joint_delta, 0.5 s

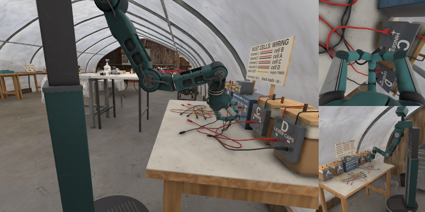R joints 42 22 85 21 -102 16, 517 -308 100, 61 -35 -71, 28 -74 61, 1, tips 0 -10 137, 6 3 134, -9 5 137. Torso joints 731. Base. Camera -135 -694 327, 52 81 -25, 84 -54 2

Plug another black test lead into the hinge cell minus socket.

R467529388528685804499t500509494i494496496m512493491
